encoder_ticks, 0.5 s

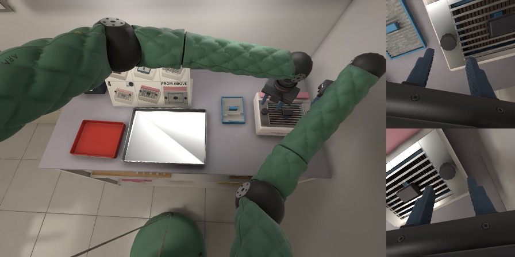R joints 40 -6 20 67 -18 -103 157, 938 -316 154, 0 0 -100, 13 -99 0, 49. L joints 70 7 -94 66 74 -77 -124, 856 -137 156, 0 0 -100, -10 -100 0, 48. Torso joints 931. Base. Camera 383 -77 775, 34 25 -91, 49 -87 -6
2507,1974,2271,2805,1848,880,3837,49,2849,2128,983,2799,2885,1177,636,48,931,0,0,2048

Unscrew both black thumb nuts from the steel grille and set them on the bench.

2504,1975,2278,2748,1848,938,3847,49,2817,2114,979,2749,2868,1207,608,48,931,0,0,2048
